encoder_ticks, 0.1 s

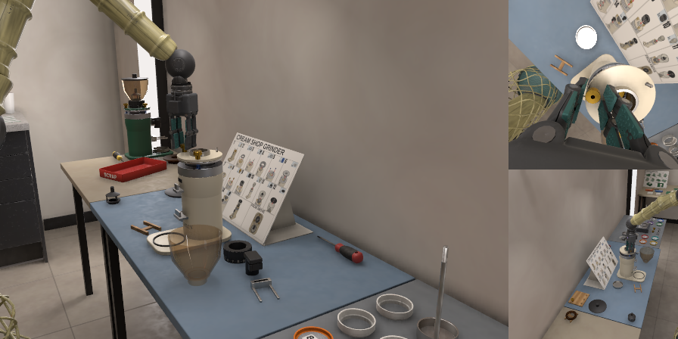R joints 152 -5 -42 119 31 -47 116, 539 -509 302, 0 0 -100, 7 -100 0, 31. Torso joints 605. Base. Camera -569 -1347 594, 85 46 -27, 47 -88 -1
3778,1987,1565,3408,2402,1516,3365,31,605,0,0,2048

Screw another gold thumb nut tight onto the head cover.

3824,2041,1617,3407,2293,1551,3143,31,605,0,0,2048
